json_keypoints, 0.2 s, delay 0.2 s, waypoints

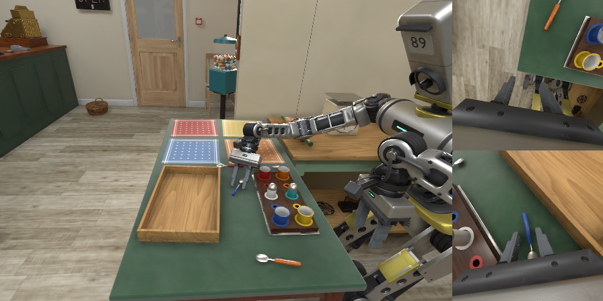R 583 -103 18, 27 52 -81, 88 -47 -1, 32. L 348 255 140, 0 0 -100, 0 -100 0, 50. Base. Camera 713 629 543, -9 -88 -46, -100 8 4
{"right": {"points": [550.8, -165.1, 115.1, 560.2, -90.5, 18.0, 606.3, -115.0, 17.7]}, "left": {"points": [348.9, 255.6, 259.6, 348.2, 220.5, 139.7, 348.5, 290.1, 139.6]}, "base": [0.0, 0.0, 0.000]}

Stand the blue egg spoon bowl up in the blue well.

{"right": {"points": [550.3, -165.5, 114.1, 563.4, -92.4, 17.2, 602.6, -112.8, 17.3]}, "left": {"points": [348.3, 256.0, 259.6, 348.6, 221.1, 139.6, 348.8, 290.7, 139.5]}, "base": [-0.1, 0.0, 0.000]}
